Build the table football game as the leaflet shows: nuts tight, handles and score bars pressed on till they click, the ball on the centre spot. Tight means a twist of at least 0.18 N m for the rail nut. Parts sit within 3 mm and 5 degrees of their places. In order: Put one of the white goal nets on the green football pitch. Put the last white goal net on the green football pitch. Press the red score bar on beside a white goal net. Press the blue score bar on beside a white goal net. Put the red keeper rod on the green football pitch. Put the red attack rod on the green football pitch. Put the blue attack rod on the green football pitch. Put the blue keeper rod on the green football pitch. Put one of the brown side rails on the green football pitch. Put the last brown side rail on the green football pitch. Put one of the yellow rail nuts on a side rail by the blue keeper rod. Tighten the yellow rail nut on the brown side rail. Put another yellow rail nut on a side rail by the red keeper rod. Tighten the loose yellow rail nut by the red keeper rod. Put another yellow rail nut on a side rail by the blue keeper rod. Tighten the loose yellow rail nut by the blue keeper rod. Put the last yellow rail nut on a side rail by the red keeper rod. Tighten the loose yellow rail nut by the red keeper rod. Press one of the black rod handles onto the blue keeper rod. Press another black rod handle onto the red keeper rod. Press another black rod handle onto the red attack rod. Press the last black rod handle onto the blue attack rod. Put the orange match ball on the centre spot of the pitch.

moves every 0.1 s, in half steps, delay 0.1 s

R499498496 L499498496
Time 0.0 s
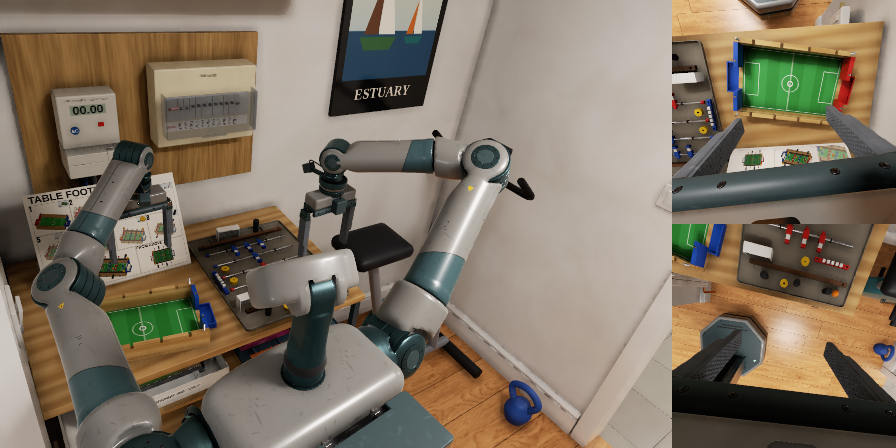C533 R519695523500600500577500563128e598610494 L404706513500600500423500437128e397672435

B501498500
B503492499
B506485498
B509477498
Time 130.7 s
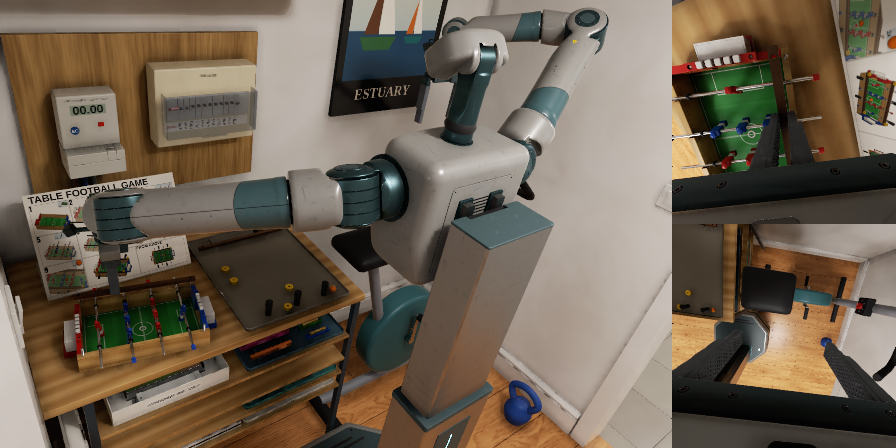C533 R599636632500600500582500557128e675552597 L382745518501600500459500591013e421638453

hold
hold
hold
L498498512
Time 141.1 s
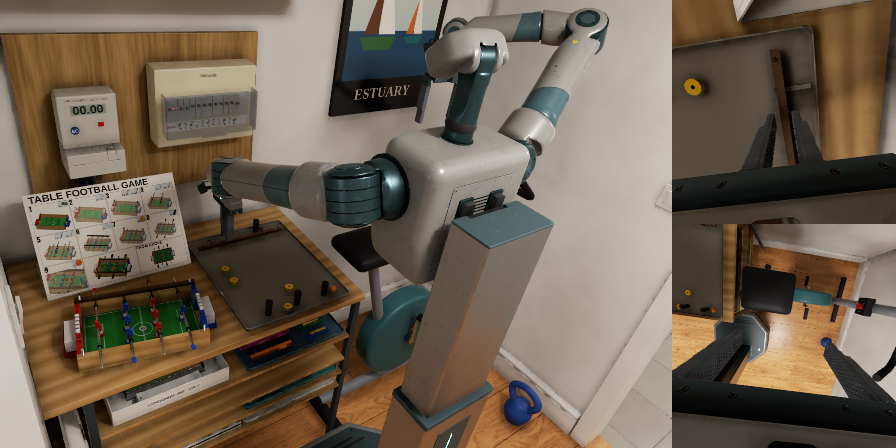C533 R599636632500600500582500557128e676551596 L442758614500600501443500582025e457657536

hold
hold
hold
hold
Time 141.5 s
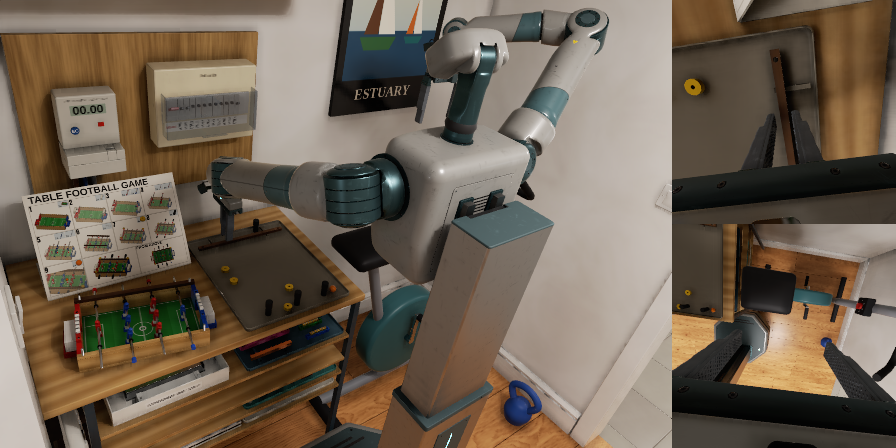C533 R599636632500600500582500557128e676551596 L442758614500600501443500582025e457657536

hold
hold
hold
hold
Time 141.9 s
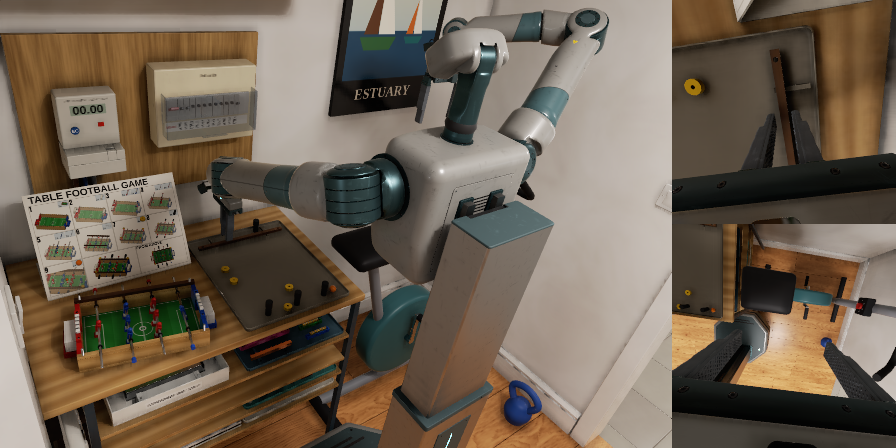C533 R599636632500600500582500557128e676551596 L442758614500600501443500582025e457657536

hold
hold
hold
L502508498
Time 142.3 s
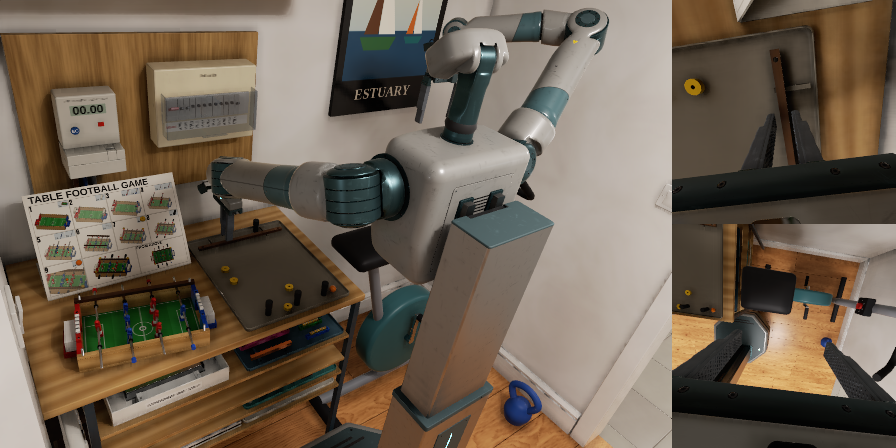C533 R599636632500600500582500557128e676551596 L442758614500600501443500582025e457657536

L504518499
L504528499
L502528498
L501520496
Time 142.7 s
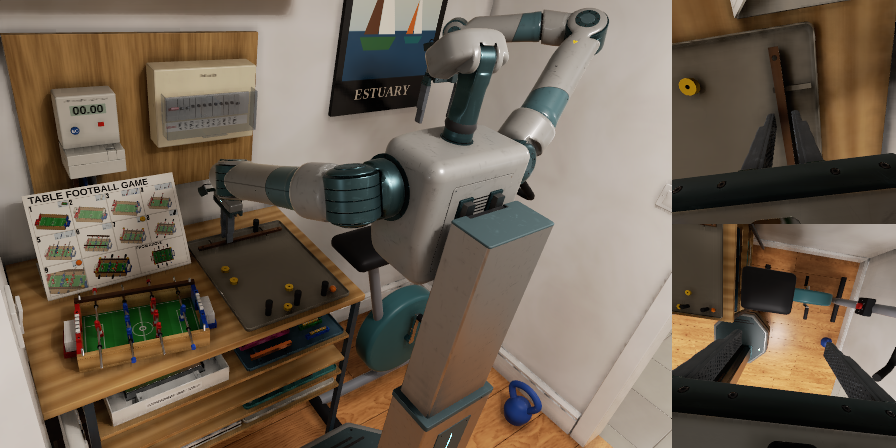C533 R599636632500600500582500557128e676551596 L442761614500600501443500582025e459658537

hold
hold
L501498496500500500475
hold
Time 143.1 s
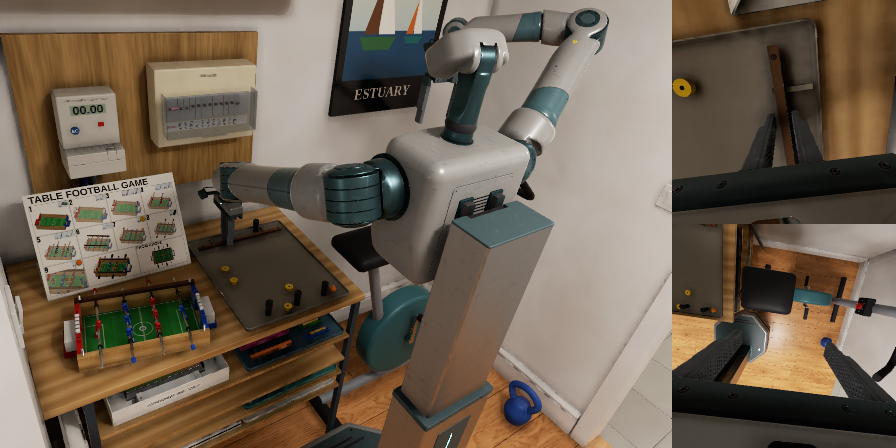C533 R599636632500600500582500557128e675551596 L442763614500600500443500582020e462660538

hold
hold
hold
hold
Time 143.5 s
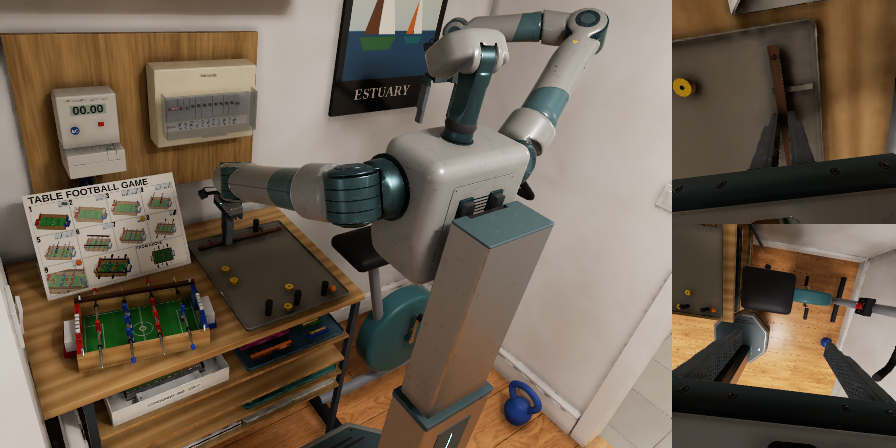C533 R599636632500600500582500557128e675551596 L442763614500600500443500582013e462660538

hold
hold
hold
hold
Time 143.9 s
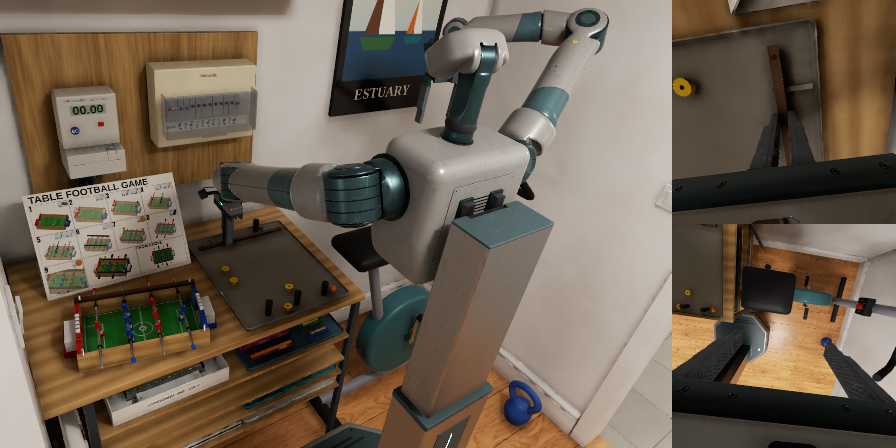C533 R599636632500600500582500557128e675551596 L442763614500600500443500582013e462660538

hold
hold
hold
hold
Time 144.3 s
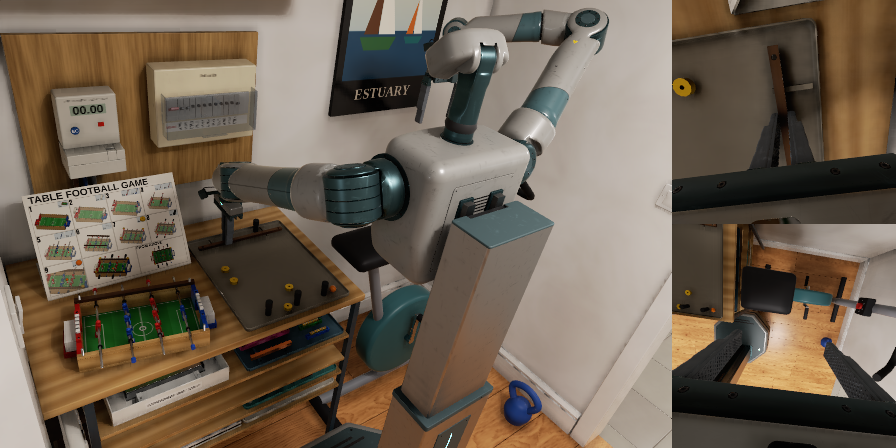C533 R599636632500600500582500557128e675551596 L442763614500600500443500582013e462660538

hold
L504484487
L507470479500498500500
L510450462500490500500
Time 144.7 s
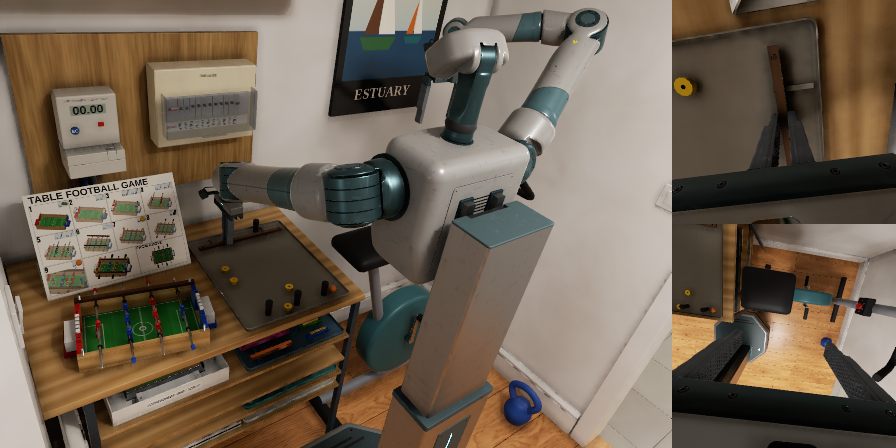C533 R599636632500600500582500557128e675551596 L443762614500600500443500582013e461660538

L514436443500484500500
L514424421500470498500e402444418
L510414397500452498500e398438400
L507414373499434496500e399438384
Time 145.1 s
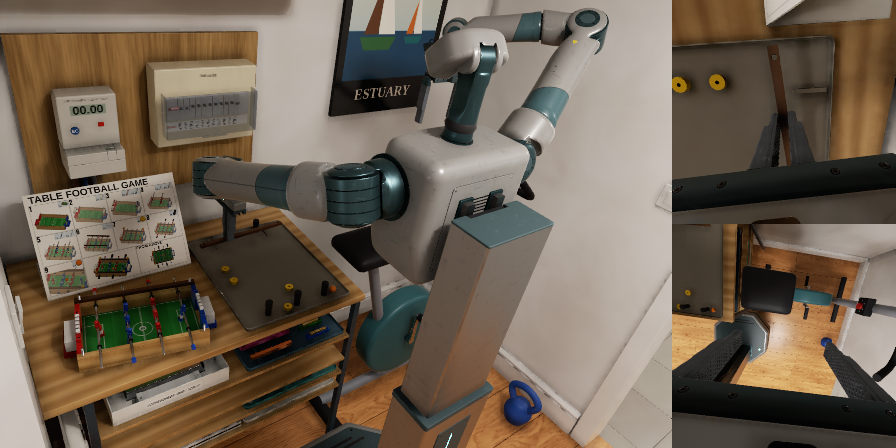C533 R599636632500600500582500557128e676552596 L445752605499600501434499575013e447653527

L500420358499420496500
L493428349499410496500
L486440344497402496500
L480448343497396496500
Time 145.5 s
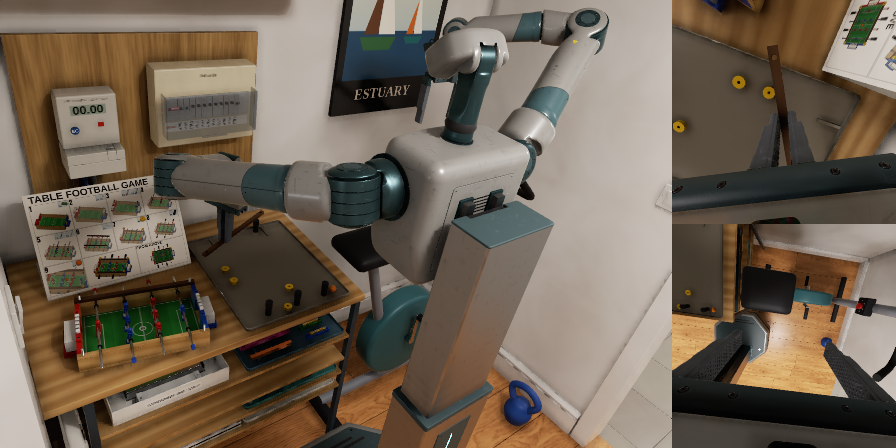C533 R599636632500600500582500557128e676551596 L444740583499600501408499539013e431644506

L478458342497392496500e453476355
L474466342497390496500e463478354
L472472344500388498500e473480352
L470478347500388498500e482478355
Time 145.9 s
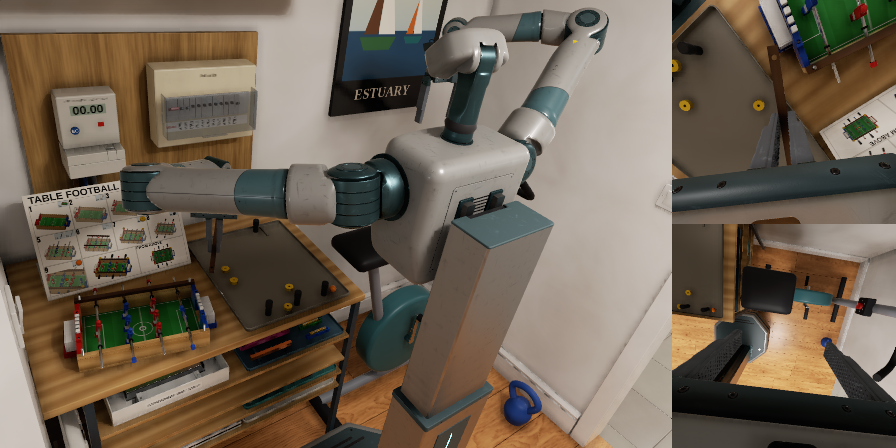C533 R599636632500600500582500557128e675551597 L441733558500600501402500480013e422639481

L471484349498388498500e491484352
L469490351498388498500e500486356
L467494353498388498500e509486359
L467502353500388498500e516478364
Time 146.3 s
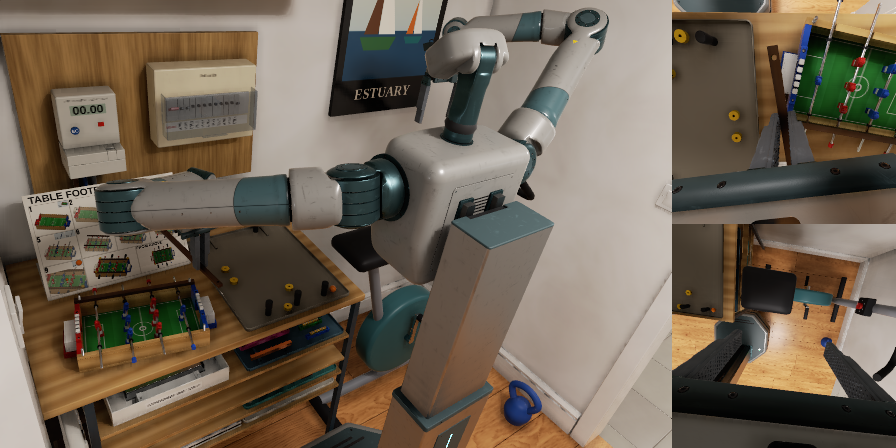C533 R599636632500600500582500557128e675551597 L435731533500600501433500426013e420636457

L466508356500388498500
L468518357500390498500
L467526361500392500500
L469538375498402500500
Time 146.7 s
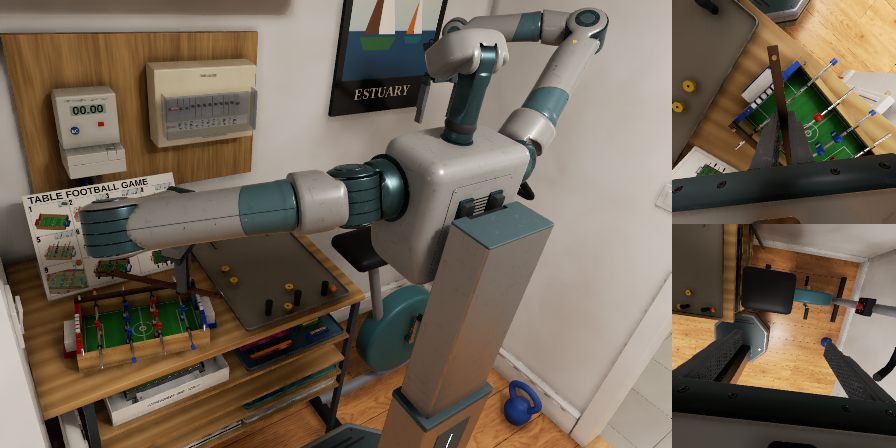C533 R599636632500600500582500557128e675552597 L430733510501600501490501400013e423632434

L473548393498416500500
L480552422498438500500
L486550450500460500500
L494538475
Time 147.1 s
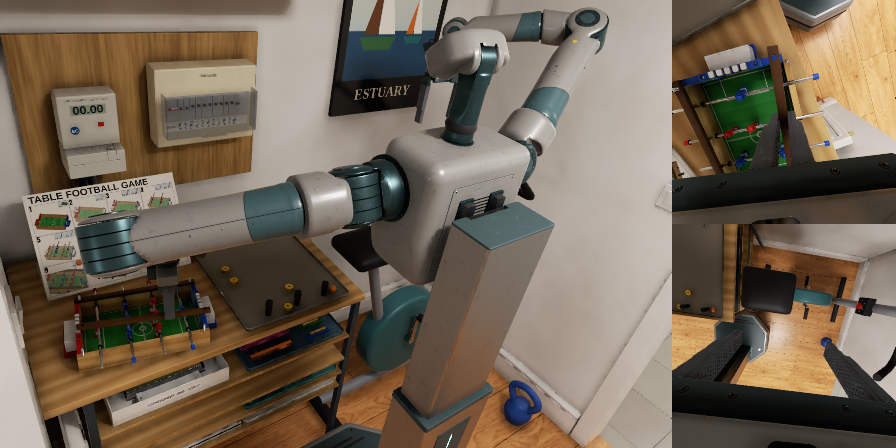C533 R599636632500600500582500557128e675552597 L425741493501600500535500406013e428630420

L498522488500492502500
L501506496
hold
L504498497500500500500
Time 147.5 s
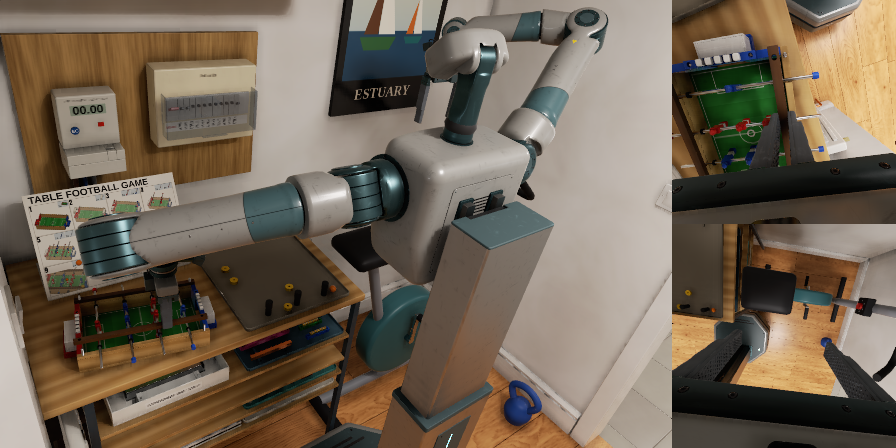C533 R599636632500600500582500557128e675551597 L425745491500600500541500409013e428631419

hold
L502498500
hold
hold
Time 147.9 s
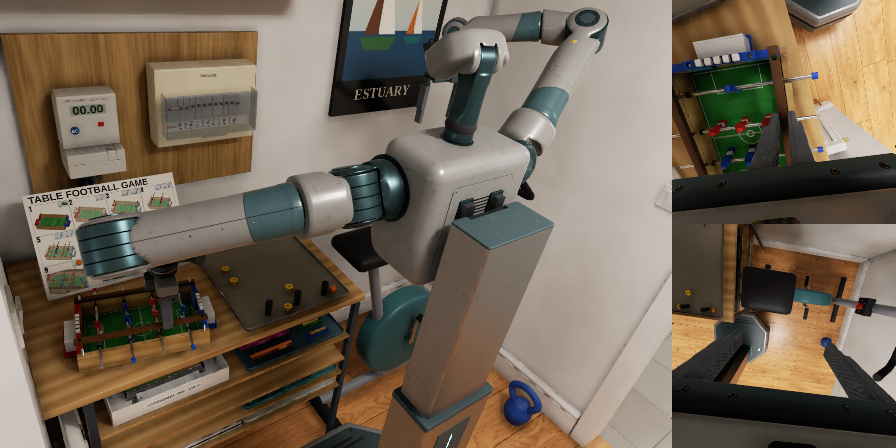C533 R599636632500600500582500557128e675551597 L425745491500600500541500409013e428631419

hold
hold
hold
hold
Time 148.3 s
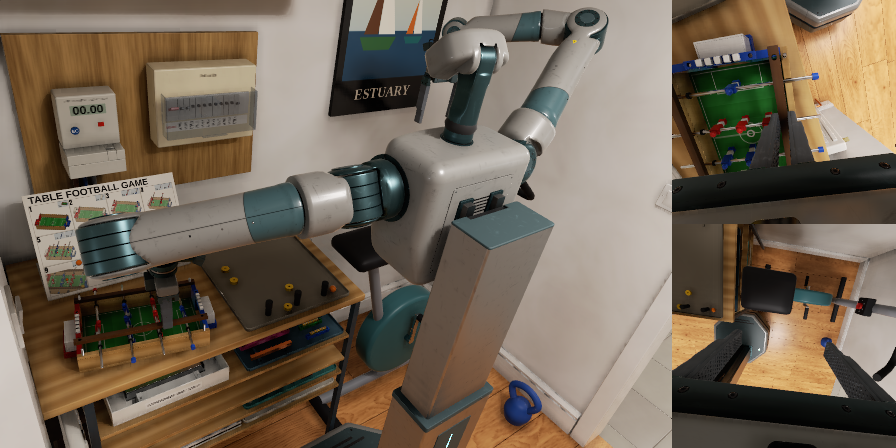C533 R599636632500600500582500557128e675551597 L425745491500600500541500409013e428631419

hold
L508498489
L513498482500498500500
L515502479
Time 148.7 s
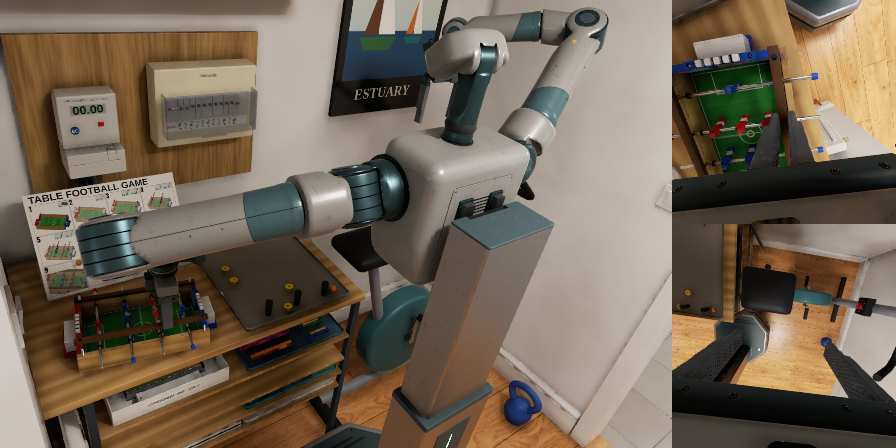C533 R599636632500600500582500557128e675551597 L425745491500600500541500409013e428631419

L512504484
L509506491
L505506495
L502508498
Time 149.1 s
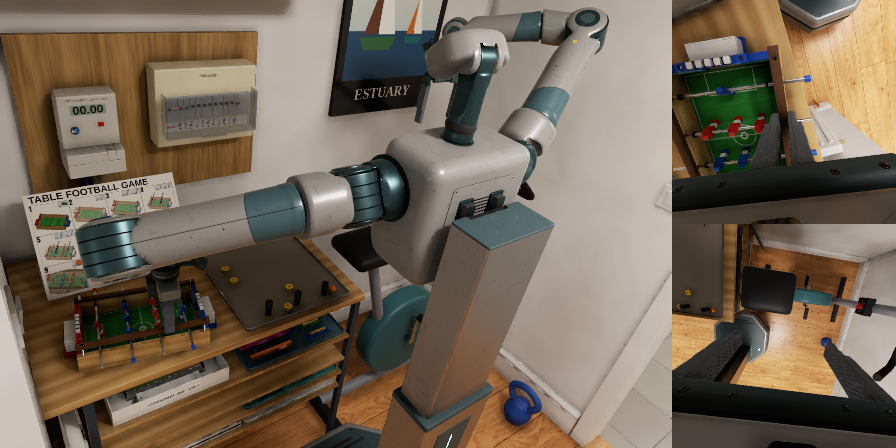C533 R599636632500600500582500557128e675551597 L427745488500600500542500409013e429631417

L502510500
L500508500500502500500
L500506500500504500500
L502502500500502500500
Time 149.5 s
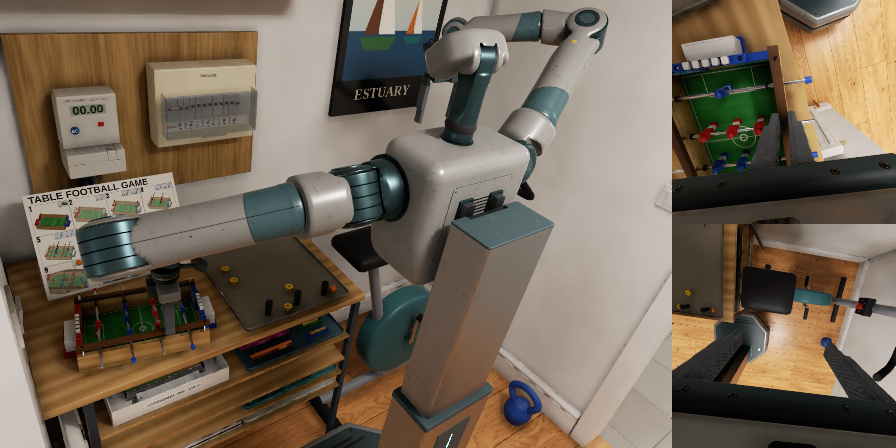C533 R599636632500600500582500557128e675551597 L427747488501600500541500409013e429631418

L504502497500500500500
L504502497502496500500
L503502495
L501504496
